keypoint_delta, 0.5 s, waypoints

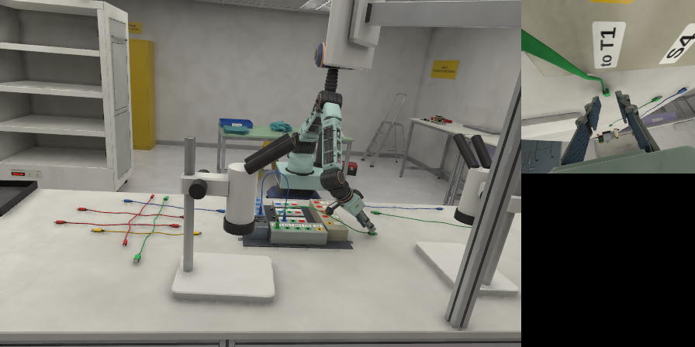R 464 559 1176, 65 72 25, -36 0 93, 36. Base. Camera 606, 2 31 95, 100 -8 0

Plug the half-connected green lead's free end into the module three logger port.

R515525506500501500501501500 B500500500
